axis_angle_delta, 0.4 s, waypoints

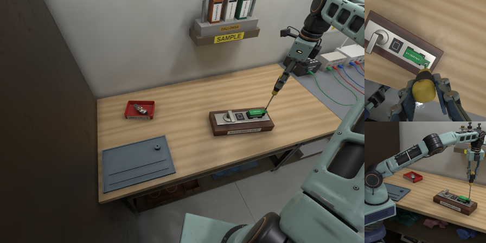R 656 -129 271, 1 4 -100, 89 -45 -1, 31. Base. Head 12 51. Camera -5 151 736, 61 13 -78, 21 -98 0

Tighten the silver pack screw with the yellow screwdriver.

position: 0.3 0.0 0.1; rotation: 0.00 -0.01 1.00 47.8; gripper: 0.0
base: 0.0 0.0 0.0
head: -0.1 -0.1
